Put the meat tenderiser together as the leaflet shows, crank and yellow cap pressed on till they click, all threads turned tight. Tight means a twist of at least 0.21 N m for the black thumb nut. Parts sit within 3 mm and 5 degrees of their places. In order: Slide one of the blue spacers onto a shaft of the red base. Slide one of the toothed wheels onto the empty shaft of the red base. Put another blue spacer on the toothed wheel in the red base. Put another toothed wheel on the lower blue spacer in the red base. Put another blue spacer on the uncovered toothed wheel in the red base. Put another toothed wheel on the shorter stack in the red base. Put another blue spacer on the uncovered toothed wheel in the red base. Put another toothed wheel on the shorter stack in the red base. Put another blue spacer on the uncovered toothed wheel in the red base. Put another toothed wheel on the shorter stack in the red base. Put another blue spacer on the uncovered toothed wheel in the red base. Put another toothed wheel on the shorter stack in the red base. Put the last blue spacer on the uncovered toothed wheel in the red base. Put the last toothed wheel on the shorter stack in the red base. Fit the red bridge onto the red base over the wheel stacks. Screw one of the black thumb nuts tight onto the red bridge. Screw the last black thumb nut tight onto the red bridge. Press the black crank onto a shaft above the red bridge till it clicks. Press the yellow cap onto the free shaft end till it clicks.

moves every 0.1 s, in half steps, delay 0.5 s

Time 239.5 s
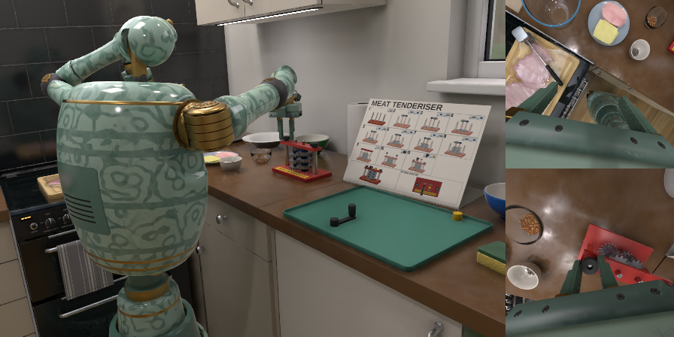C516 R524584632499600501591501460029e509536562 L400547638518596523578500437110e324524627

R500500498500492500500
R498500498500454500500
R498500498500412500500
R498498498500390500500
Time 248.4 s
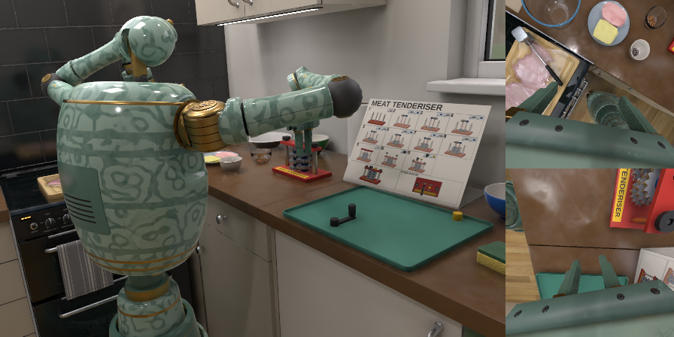C516 R532584566500600501562499578034e547534495 L400547638518596523578500437110e324524627

R512520410500462500500
R512520410500464500500
R512518410498464500500
R512518410498462500500
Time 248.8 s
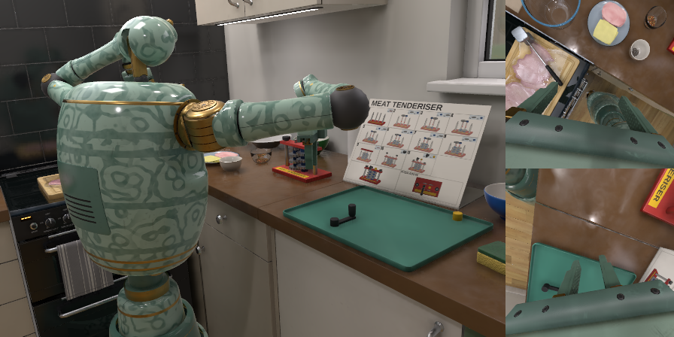C516 R535589547500600501537499593034e544537475 L400547638518596523578500437110e324524627

R512520410500462500500
R512522410500462500500
R512526414498462498500e430520440
R507540441498468498500e453516459
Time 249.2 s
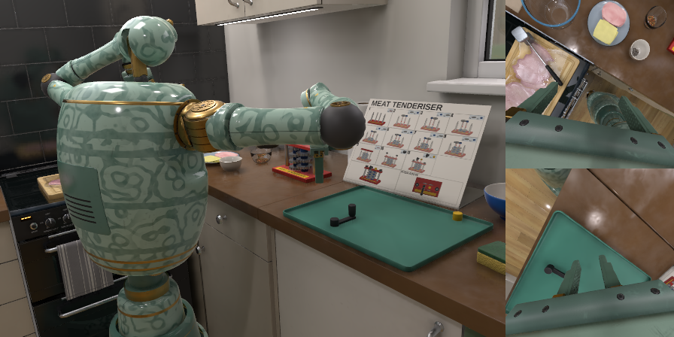C516 R537593527499600501510499600034e536543455 L400547638518596523578500437110e324524627

R504552469500476500500e476508481
R503536488500486500500e491502493
R500512496e498500498
Re500500500
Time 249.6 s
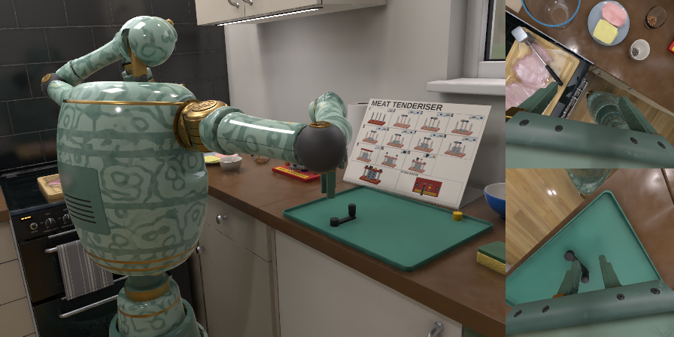C516 R540598508499600501482498598034e523549438 L400546638518596523578500437110e324524627

hold
R500500500
hold
R502500498
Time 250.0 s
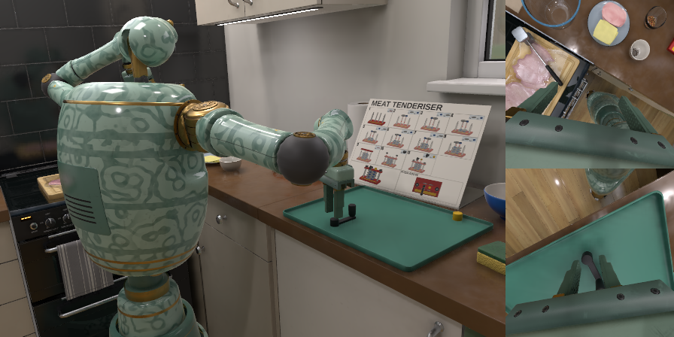C516 R541606499499600501464499593034e515551432 L400546638518596523578500437110e325524627

R503500494500502500500
R503508492
R502522496
R500526498
R500520500
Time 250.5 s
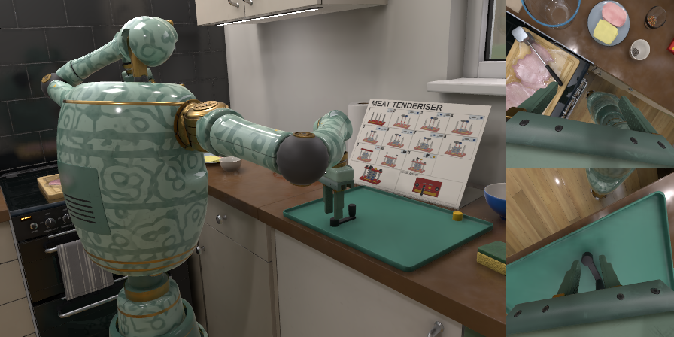C516 R541607499500600501464499593034e515551432 L400547638518596523578500437110e325524627

R500510500
hold
hold
hold
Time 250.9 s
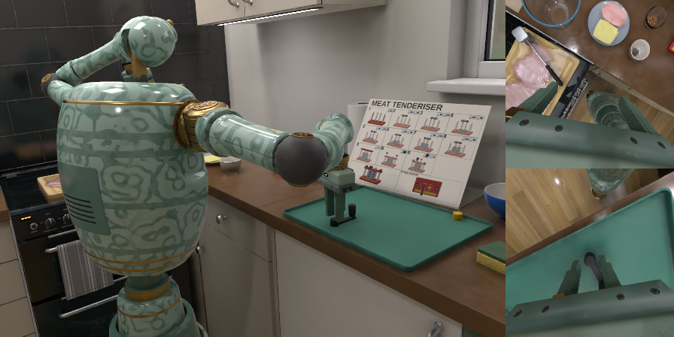C516 R541609498500600501465499594034e514551431 L400546638518596523578500437110e325524627

R500500498500500500479
hold
hold
hold
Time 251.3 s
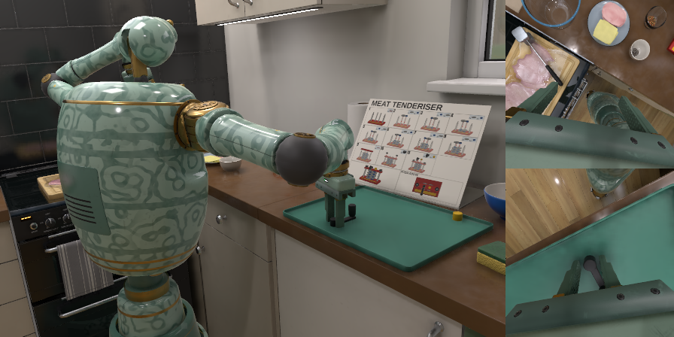C516 R542612498500600501465499594034e515551431 L400546638518596523578500437110e325524627

R498482504
R499452508500500500490e507500505
R498438518500492500500e518496512
R498448532500476500500e531490523
R497466543498464500500e542486529
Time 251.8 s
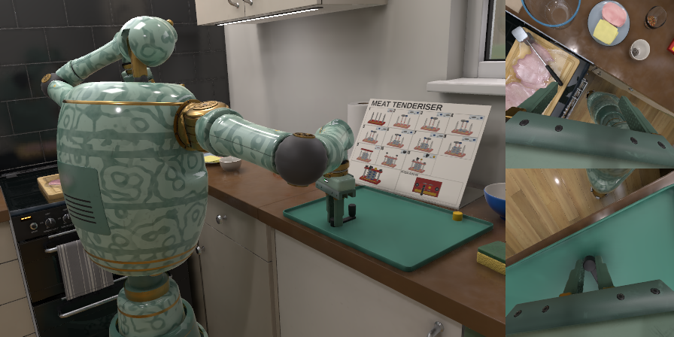C516 R542612498500600501465499594021e514551431 L400547638518596523578500437110e325524627

R496478549500462500500
R494482551500462500500
R496482551500462500500
R496484551502462500500
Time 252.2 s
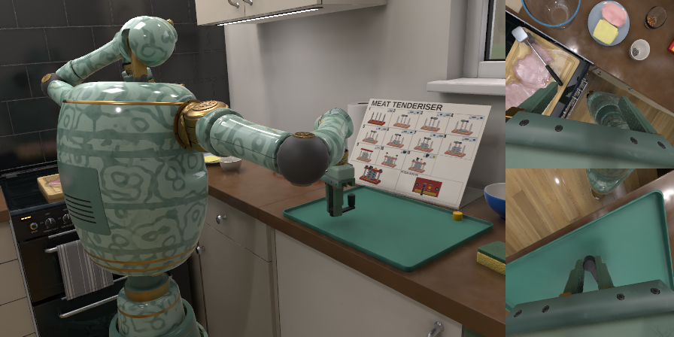C516 R541604500500600501463499593021e516551432 L400546638518596523578501437110e325524627

R494484551502462500500
R496482551500460500500
R496482551500460500500
R496484551502462500500
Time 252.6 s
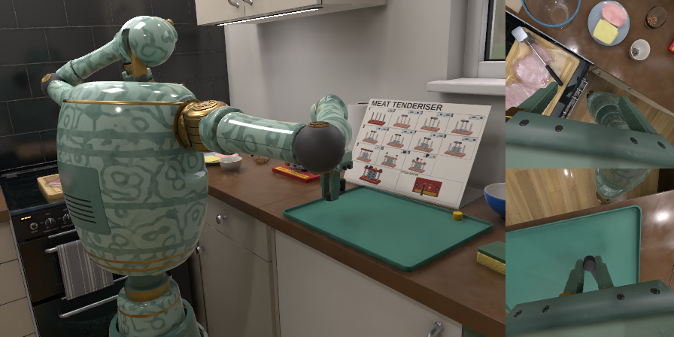C516 R540598510500600500439500579021e525548440 L400547638518596523578501437110e325524627

R496484551502462500500
R494482549500462500500
R494482549500462500500
R496482551502462500500
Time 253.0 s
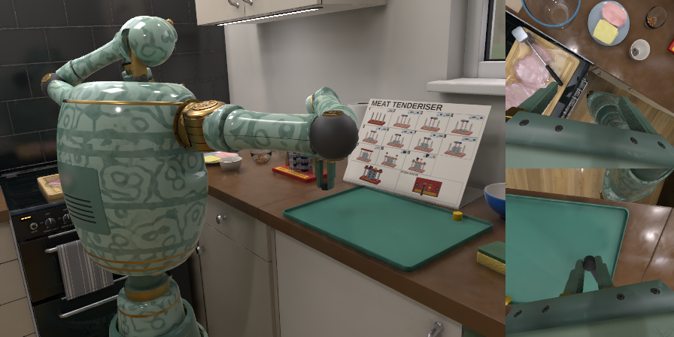C516 R540594521500600500418500558021e533544450 L400546638518596523578501437110e324524627

R496484551502462500500e520478550
R496484551500462500500
R496482551500462500500
R494482551502462500500
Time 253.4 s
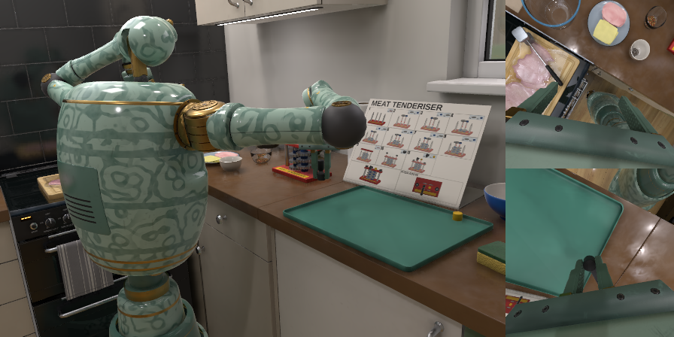C516 R539591532500600500405500532021e539542460 L400546638518596523578501437110e324524627

R494482549502462500500
R496484549500462500500
R496484551500462500500
R496484551500462500500
